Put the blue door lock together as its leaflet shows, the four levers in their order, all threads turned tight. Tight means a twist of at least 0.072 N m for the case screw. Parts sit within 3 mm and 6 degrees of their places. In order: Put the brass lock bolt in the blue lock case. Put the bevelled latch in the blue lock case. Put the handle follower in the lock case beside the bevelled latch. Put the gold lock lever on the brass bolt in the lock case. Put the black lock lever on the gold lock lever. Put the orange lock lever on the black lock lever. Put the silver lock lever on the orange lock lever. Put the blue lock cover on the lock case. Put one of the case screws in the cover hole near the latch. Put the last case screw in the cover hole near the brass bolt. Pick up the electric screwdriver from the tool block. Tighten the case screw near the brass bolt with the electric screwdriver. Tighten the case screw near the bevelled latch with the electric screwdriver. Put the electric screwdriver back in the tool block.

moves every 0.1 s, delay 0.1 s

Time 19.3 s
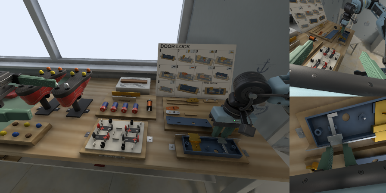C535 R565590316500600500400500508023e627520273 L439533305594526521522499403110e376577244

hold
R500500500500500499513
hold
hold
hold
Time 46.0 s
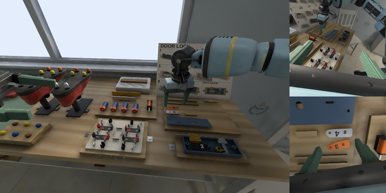C535 R529583354500600499401500489076e586516303 L439533305594526521522499403110e376577243

hold
R500500500
hold
R501502501500500500497
R501503501
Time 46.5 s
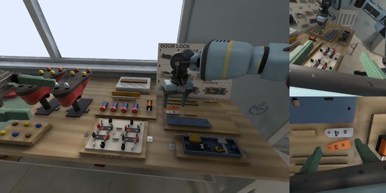C535 R529585355500600500401500489076e586517303 L439532305594526521522499403110e376577244

R501504501500501500497
R500505501
R500505502
R500505501
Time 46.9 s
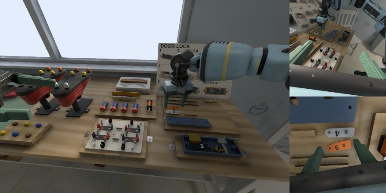C535 R530586355500600500400500490070e586518304 L439533305594526521522499403110e376577244

R500505500
R500506500
R500505500
R500505499
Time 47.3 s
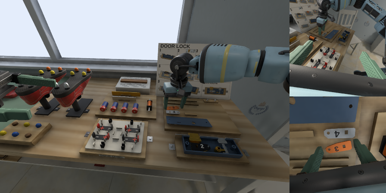C535 R530589356500600500400500490070e585519304 L439533305594526521522499403110e376577244

R500505498
R501505499
R501503500
hold
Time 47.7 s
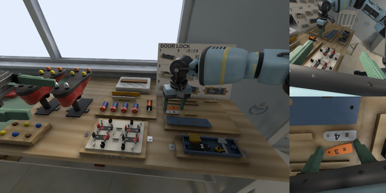C535 R530591355500600500401500490070e586520304 L439533305594526521522499403110e376577244

hold
hold
R500500500500500499460
R500500500500500499460
R500500501500500500460
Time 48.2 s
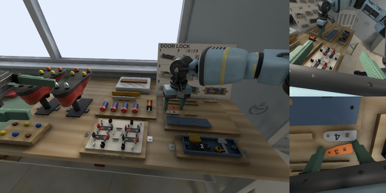C535 R530591355500600500401500490063e586520304 L439533305594526521522499403110e376577244

R500500501500500500490
R500500500500500500490
R500500500500500500490
hold
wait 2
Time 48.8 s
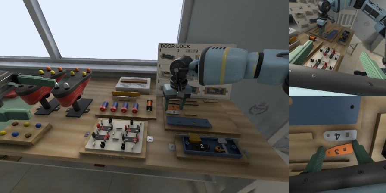C535 R530591355500600500400500490062e586520304 L439533305594526521522499403110e376577244

hold
R500490501
R500479500
R501471494501500500500
R503470486503501500500
R506480477508503502500
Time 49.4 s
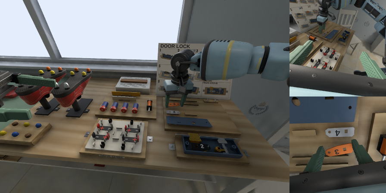C535 R530583354500600500400500490062e586516303 L439533305594526521522499403110e376577244

R508493471513504504500
R509499470517503505500e542495476
R508498470518503505500e539499476
R508499465514504504500e534500477
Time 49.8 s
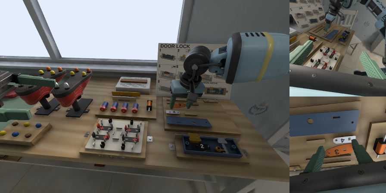C535 R533578343496598519400497494062e601511294 L439533305594526521522499403110e376577244

R510501458508504503500e528502479
R512504450494504500500e521502484
R514506443481505497500
R514507442476506496500
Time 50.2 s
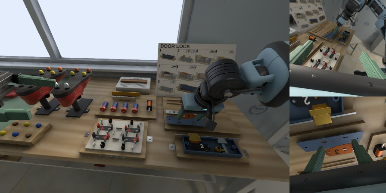C535 R538579326493595529400493500062e613511285 L439533305594526521522499403110e376577244

R513507446477505495500
R509511463485503497500
R505514481493501499500
R502511493
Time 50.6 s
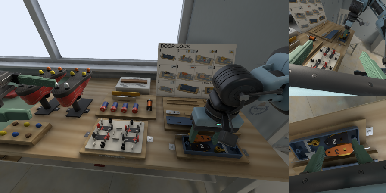C535 R543582305500600502400500508062e616511283 L439533305594526521522499403110e376577244

R500504498
hold
hold
R500500500
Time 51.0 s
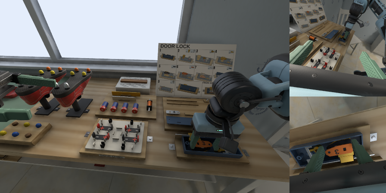C535 R543585303500600500400500508062e616512283 L439533305594526521522499403110e376577244

R500502500
R500504500501501500500
R500505500
R500505500
R500505500
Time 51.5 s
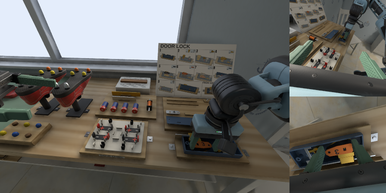C535 R543586303500600500400500509062e616513283 L439533305594526521522499403110e376577244

R499504500
hold
hold
hold
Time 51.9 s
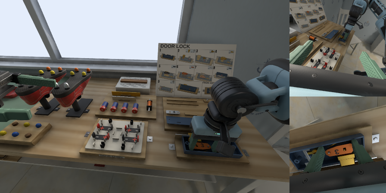C535 R543588303500600500400500509062e615513284 L439533305594526521522499403110e376577244

R500500500500500501510
R500500500500500501503
R500496500e501501499
R500488500500500500500e501499498
R497481506501500500500e499496499
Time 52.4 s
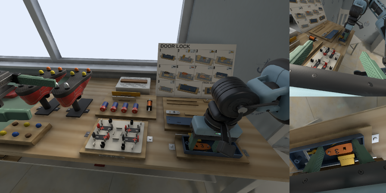C535 R543587303500600500400499509065e616513283 L439533305594526521522499403110e376577244

R494477517503500501500e495491500
R489481532509500502503e491489503
R484489545517500504500e490493506
R482496551517500504500e486497511
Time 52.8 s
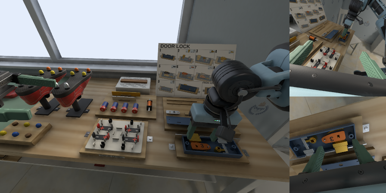C535 R541579310498600507400498509068e614510284 L439533305594526521522499403110e376577244

R482500550510500502500e481499516
R484503544500500500505
R487505536491500498500
R489505531487500497503
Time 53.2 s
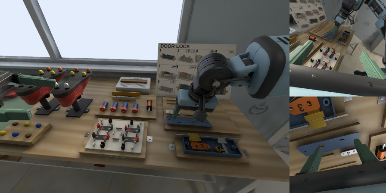C535 R533578330495598520401493508073e606509290 L439533305594526521522499403110e376577244

R489505530486500496500
R490507525489500497500
R493511517
R497511509499500500500
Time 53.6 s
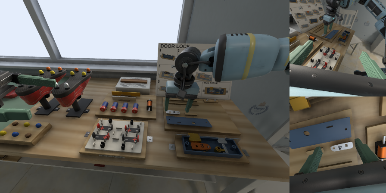C535 R529581343500600501400500509076e591511299 L439533305594526521522499403110e376577244

hold
hold
R500500500
hold
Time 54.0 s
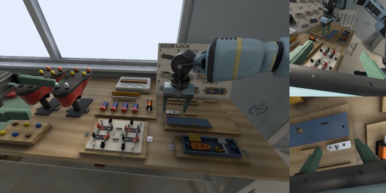C535 R528583345500600500400500509076e589513301 L439533305594526521522499403110e376577244

R500504500500500500494
R500510500
R500513499
R500513499
R500510500
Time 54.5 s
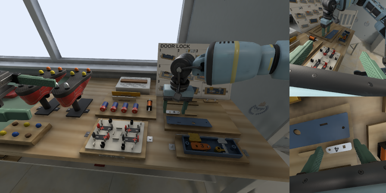C535 R528587345500600500400500509070e589514301 L439533305594526521522499403110e376577244

hold
hold
R500500500500500500460
R500500500500500500460
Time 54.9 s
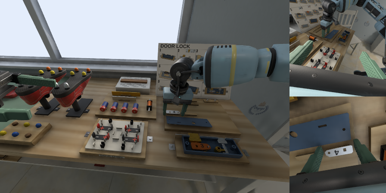C535 R528589345500600500400500509070e588515302 L439533305594526521522499403110e376577244

R500500500500500500460
R500500500500500500490
R500500500500500500490
R500500500500500500490
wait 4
R500490500e502499499
R500480498e502493497
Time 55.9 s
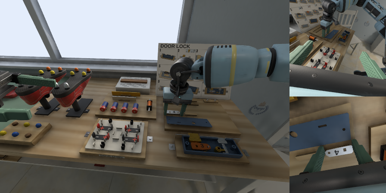C535 R528589345500600500400500509062e588515302 L439533305594526521522499403110e376577244

R503474491502500500500e510489492
R507474483504500501500
R510483476509500502500
R512493472513500503500
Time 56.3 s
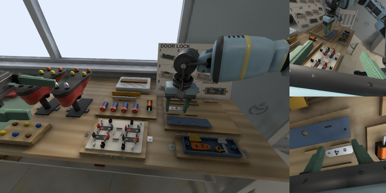C535 R529580341499600503400499509062e593511298 L439533305594526521522499403110e376577244

R512499469514500504500
R513500465512500503500
R515503457501500500500
R518505450490500497500e519506487
